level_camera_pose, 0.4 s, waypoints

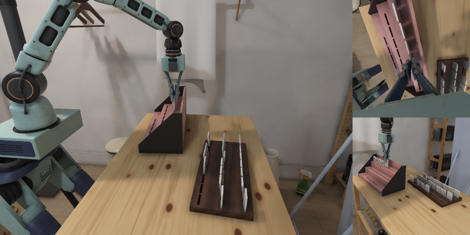R -16 297 952, 0 100 4, 100 1 -8, 4. Base. Camera 482, -1 38 92, 100 3 0
R496574488500600504600501492004 B500500500

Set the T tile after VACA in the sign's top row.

R496575488501600502600500492000
